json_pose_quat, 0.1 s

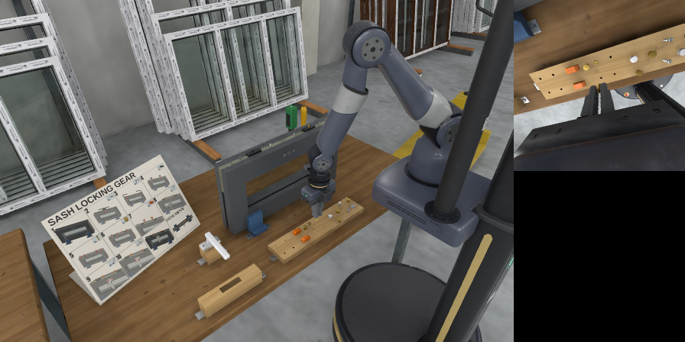R 255 310 845, 0 0 -100, 0 -100 0, 8. Base. Camera -336 953 1629, 67 -47 -57, -60 -80 -6
{"arm": {"position": [0.255, 0.310, 0.845], "rotation": [0.001, 1.000, -0.002, 0.000], "gripper": 0.008}, "base": [0.000, 0.000, 0.000]}

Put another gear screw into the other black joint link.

{"arm": {"position": [0.271, 0.318, 0.891], "rotation": [0.002, 1.000, -0.002, -0.001], "gripper": 0.000}}
